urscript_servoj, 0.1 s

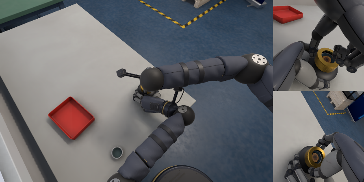R joints 90 12 -91 78 56 -103 112, 624 -68 914, 1 1 -100, 65 -76 0, 58, tips 15 10 124, 23 84 125, 6 84 125, -10 40 66, -22 39 59. L joints 63 5 -84 91 1 -97 156, 616 -63 871, 70 -41 -59, -50 -87 0, 78, tips 15 1 124, 24 -93 125, 6 -92 126, -10 -43 56, -22 -42 51. Torso joints 613. Camera 376 189 1458, 40 -32 -86, -59 -81 3
servoj([1.5747, 0.2118, -1.5893, 1.3562, 0.9825, -1.8056, 1.9495]) # right
rq_move(100) # right
set_thumb([0.015, 0.010, 0.124]) # right
set_index([0.023, 0.084, 0.125]) # right
set_middle([0.006, 0.084, 0.125]) # right
set_ring([-0.010, 0.040, 0.066]) # right
set_little([-0.022, 0.039, 0.059]) # right
servoj([1.0977, 0.0920, -1.4621, 1.5828, 0.0175, -1.6914, 2.7245]) # left
rq_move(47) # left
set_thumb([0.015, 0.001, 0.124]) # left
set_index([0.024, -0.093, 0.125]) # left
set_middle([0.006, -0.092, 0.126]) # left
set_ring([-0.010, -0.043, 0.056]) # left
set_little([-0.022, -0.042, 0.051]) # left
set_torso([0.613])

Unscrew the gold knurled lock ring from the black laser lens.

servoj([1.5893, 0.1770, -1.6049, 1.3035, 1.0156, -1.8475, 2.0175]) # right
rq_move(147) # right
set_thumb([0.015, 0.014, 0.124]) # right
set_index([0.024, 0.079, 0.125]) # right
set_middle([0.007, 0.079, 0.125]) # right
set_little([-0.021, 0.039, 0.060]) # right
servoj([1.1054, 0.0924, -1.4644, 1.5860, 0.0262, -1.6942, 2.7263]) # left
rq_move(86) # left
set_thumb([0.018, -0.045, 0.118]) # left
set_index([0.022, -0.066, 0.124]) # left
set_middle([0.006, -0.071, 0.123]) # left
set_ring([-0.011, -0.042, 0.056]) # left
set_torso([0.611])
